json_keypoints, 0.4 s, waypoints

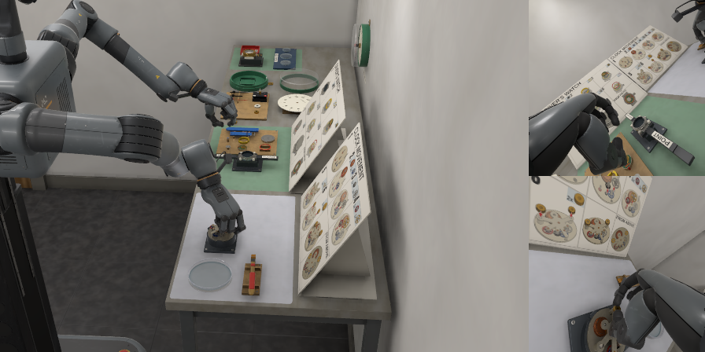R 538 -12 49, -1 1 -100, 65 -76 -1, 0, tips 16 34 107, 25 55 109, 6 45 63, -14 42 57. L 490 451 114, 35 -13 -93, -87 31 -37, 9, tips 17 -28 107, 26 -64 109, 6 -43 74, -13 -40 66. Base. Camera 684 -1331 1092, -3 84 -55, 100 4 1
{"right": {"points": [538.2, -13.2, 168.9, 531.0, -4.2, 49.1, 544.0, -19.3, 48.8], "thumb": [16.4, 34.0, 106.8], "index": [24.7, 55.3, 109.3], "middle": [5.6, 44.9, 63.1], "ring": [-13.5, 42.4, 56.7]}, "left": {"points": [448.0, 466.7, 225.4, 477.2, 455.8, 108.6, 502.8, 446.6, 119.6], "thumb": [17.0, -28.1, 107.4], "index": [25.5, -64.4, 109.0], "middle": [5.6, -43.5, 74.4], "ring": [-13.1, -40.4, 66.3]}, "base": [0.0, 0.0, 0.000]}

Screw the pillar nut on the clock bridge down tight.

{"right": {"points": [534.1, -11.4, 167.7, 530.6, -1.0, 47.8, 535.5, -20.4, 47.7], "thumb": [19.0, 42.2, 103.6], "index": [23.6, 45.9, 103.8], "middle": [5.6, 44.9, 63.0], "ring": [-13.3, 41.6, 57.0]}, "left": {"points": [447.8, 466.1, 225.7, 477.2, 455.3, 108.9, 502.8, 446.1, 119.9], "thumb": [17.0, -28.3, 107.4], "index": [25.2, -63.7, 109.0], "middle": [5.6, -43.5, 74.1], "ring": [-13.2, -40.4, 66.0]}}
